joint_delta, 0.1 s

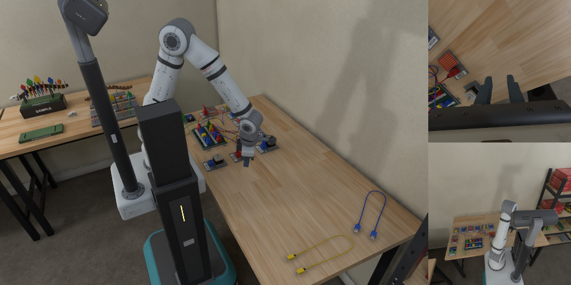R joints 129 18 129 15 40 158, -138 -311 146, 21 -2 -98, -85 49 -19, 27. Torso joints 497. Base. Camera -928 101 910, 76 -27 -60, -38 -92 -7

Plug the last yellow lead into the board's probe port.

R540537420353607509500 B500500500
